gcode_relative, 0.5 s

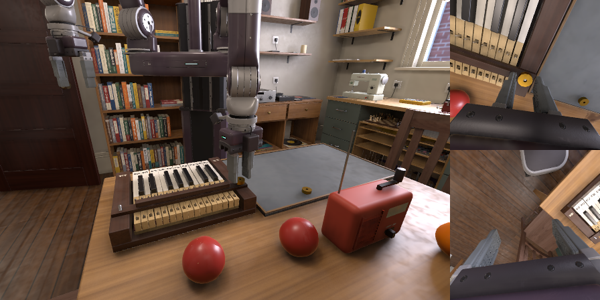R 347 -220 296, 0 0 -100, 0 100 0, 94. L 396 301 90, 0 1 -100, -75 66 1, 32. Base. Camera 861 391 341, -90 -25 -36, -27 96 1

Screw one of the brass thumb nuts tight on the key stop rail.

T2 G91 G1 X0.6 Y0.2 Z-8.0 A0.3 B0.1 C45.0 S32.3
